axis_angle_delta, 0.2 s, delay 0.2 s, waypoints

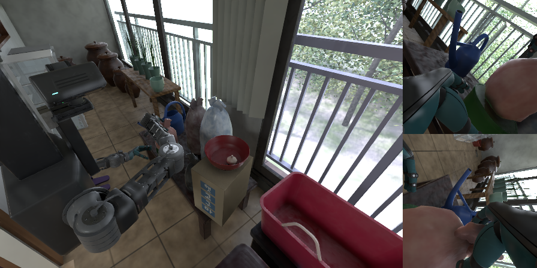R 592 262 308, 67 -10 -73, 14 99 -1, 62, tips 15 9 124, 21 85 125, 4 87 125, -12 87 122. L 464 318 129, 69 -67 -27, -69 -72 2, 96, tips 15 12 123, 21 -106 124, 4 -106 125, -13 -107 122. Base. Camera 72 -625 1002, 55 57 -61, 69 -72 -4

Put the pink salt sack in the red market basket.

right position: 0.0 0.0 0.0; rotation: -0.43 0.90 -0.08 0.9; gripper: 4.8; thumb: 0.0 0.7 0.0; index: 0.0 -0.8 0.0; middle: 0.0 -0.8 0.0; ring: 0.0 -0.8 0.0
left position: 0.0 0.0 0.0; rotation: -0.48 0.19 0.86 0.7; thumb: 0.0 0.0 0.0; index: 0.0 0.0 0.0; middle: 0.0 0.0 0.0
base: 0.0 0.0 0.0
